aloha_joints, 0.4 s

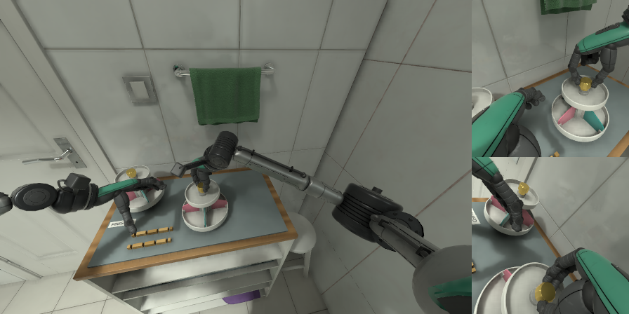R joints 60 25 -61 106 41 -79 39, 488 27 166, -1 3 -100, 88 47 1, 21, tips 16 28 124, 23 65 125, 7 63 125, -10 43 55, -22 42 51. L joints 101 79 -115 119 108 -29 17, 430 172 164, -17 -54 -82, -95 31 0, 96, tips 15 28 114, 21 -120 114, 4 -122 116, -13 -122 112, -28 -118 91. Torso joints 314. Base. Camera 112 -16 555, 79 -15 -60, -17 -98 1
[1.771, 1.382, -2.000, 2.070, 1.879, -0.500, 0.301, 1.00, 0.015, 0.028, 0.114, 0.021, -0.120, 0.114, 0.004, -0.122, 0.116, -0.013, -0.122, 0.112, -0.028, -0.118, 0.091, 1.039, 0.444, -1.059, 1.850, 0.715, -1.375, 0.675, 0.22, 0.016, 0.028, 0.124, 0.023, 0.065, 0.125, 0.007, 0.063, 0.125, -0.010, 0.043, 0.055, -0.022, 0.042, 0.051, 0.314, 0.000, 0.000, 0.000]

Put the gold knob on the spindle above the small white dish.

[1.771, 1.379, -2.000, 2.067, 1.881, -0.500, 0.301, 1.00, 0.015, 0.028, 0.114, 0.021, -0.120, 0.114, 0.004, -0.122, 0.116, -0.013, -0.122, 0.112, -0.028, -0.118, 0.091, 1.085, 0.189, -1.165, 1.720, 0.367, -1.923, 1.548, 0.06, 0.019, 0.066, 0.107, 0.021, 0.046, 0.118, 0.005, 0.045, 0.117, -0.010, 0.044, 0.055, -0.021, 0.041, 0.051, 0.313, 0.000, 0.000, 0.000]
